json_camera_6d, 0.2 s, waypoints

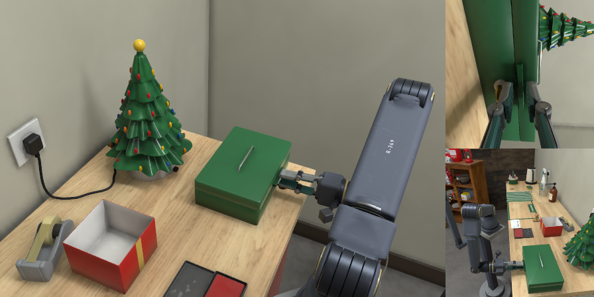R 157 76 1012, -91 -21 35, -5 -80 -60, 17. Camera 1659, 3 -78 -63
{"arm": {"position": [0.157, 0.076, 1.012], "rotation": [-0.409, 0.560, -0.720, -0.048, -0.801, -0.596], "gripper": 0.017}}

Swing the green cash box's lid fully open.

{"arm": {"position": [0.152, 0.074, 1.013], "rotation": [-0.409, 0.561, -0.720, -0.048, -0.801, -0.597], "gripper": 0.000}}
